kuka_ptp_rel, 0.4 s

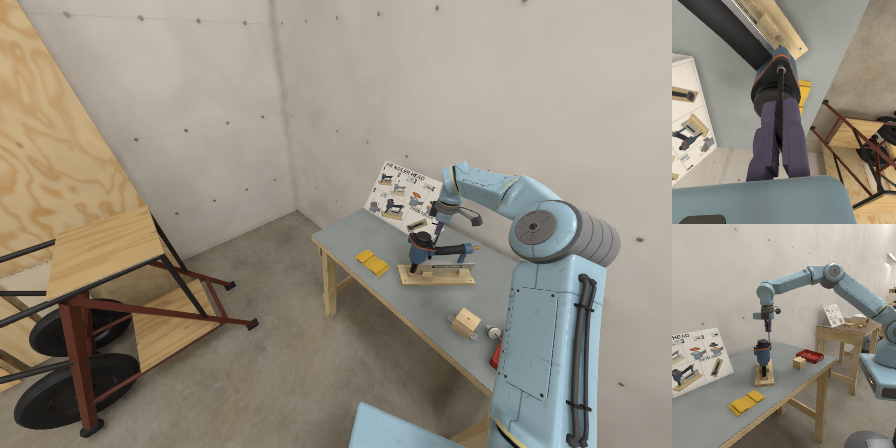R joints 8 47 32 67 -49 87 -85, 679 87 1088, -1 -1 -100, -99 12 1, 4. Torso joints 583. Camera 20 214 1582, 73 27 -63, 34 -94 0

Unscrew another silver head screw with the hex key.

PTP_REL {A1 3.79, A2 1.51, A3 7.89, A4 0.88, A5 -6.73, A6 1.74, A7 -41.43}
GRIP(0.0)
